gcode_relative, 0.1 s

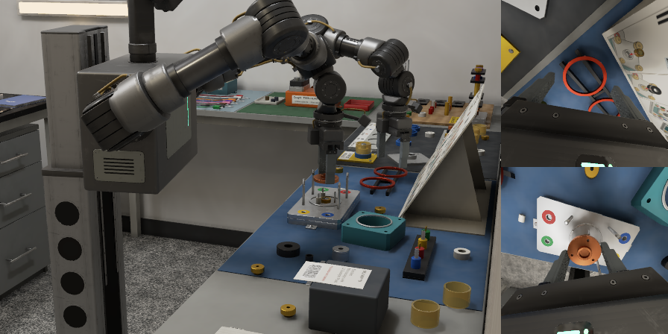R 488 8 90, -1 -1 -100, 32 -95 1, 59. L 645 317 54, -1 -1 -100, 50 -87 0, 106. Base. Camera 590 -1594 566, -17 95 -28, 98 17 0

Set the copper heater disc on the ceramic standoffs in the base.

T1 G91 G1 X-0.8 Y0.4 Z-3.9 A0.0 B0.0 C0.0 S54.3
